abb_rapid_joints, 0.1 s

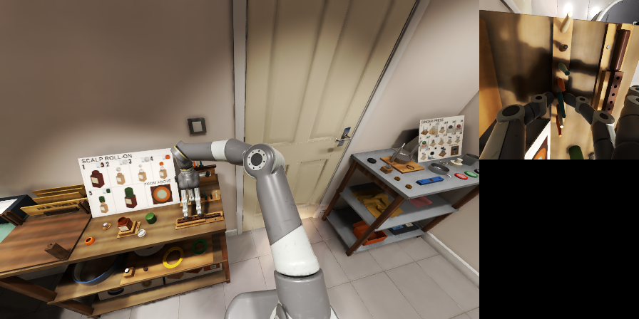R joints -2 55 53 75 -66 88 -158, 596 346 45, -9 -1 -100, -99 -13 9, 17, tips 0 -22 176, 30 123 159, 0 19 178, -30 123 159. Torso joints 678. Base. Camera 26 150 721, 79 -7 -61, -8 -100 0
MoveAbsJ [-2.4,55.4,52.8,74.7,-65.7,88.3,-157.8], vmax, fine, tool0;
g_MoveTo 17.3;
Set_thumb [0.0,-21.8,176.1];
Set_index [30.3,123.0,158.5];
Set_middle [0.0,18.9,177.9];
Set_ring [-30.3,123.0,158.5];
Set_torso [678.2];
Set_base [0.0,0.0,0.0];

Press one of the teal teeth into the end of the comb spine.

MoveAbsJ [-2.3,55.2,52.9,75.0,-65.6,88.2,-157.6], vmax, fine, tool0;
g_MoveTo 17.5;
Set_thumb [0.0,-21.8,175.3];
Set_index [30.3,125.4,156.8];
Set_middle [0.0,19.2,178.0];
Set_ring [-30.3,125.4,156.8];
Set_base [0.2,0.0,0.0];
